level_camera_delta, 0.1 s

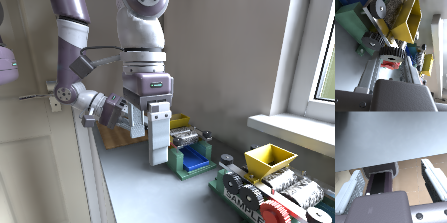R -38 137 272, 0 100 1, 47 1 -88, 94. L -78 186 480, 88 47 5, 46 -81 -36, 34. Base. Camera 304, 0 28 96, 100 0 0

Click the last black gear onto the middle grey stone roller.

R500500500 L500521482499517493466 B500500500
